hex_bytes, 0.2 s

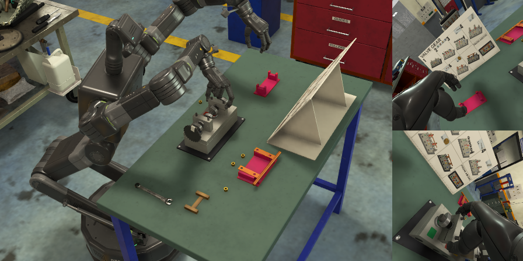R 1 1149 1444, -17 95 -27, 84 0 -54, 69, tips 13 5 124, 23 89 125, 6 89 125, -10 43 56, -22 42 51. L 164 1057 1664, 0 100 0, -82 0 58, 46, tips 14 -16 125, 24 -76 125, 6 -77 125, -10 -40 66, -21 -39 59. Camera 2119, -5 67 74, 100 7 0

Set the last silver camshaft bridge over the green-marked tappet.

8008008008008008006EC7FB7BF80D80582280C7F681680C80080080080080080080080080080080080084F800800800800800800800800800800800800800800800
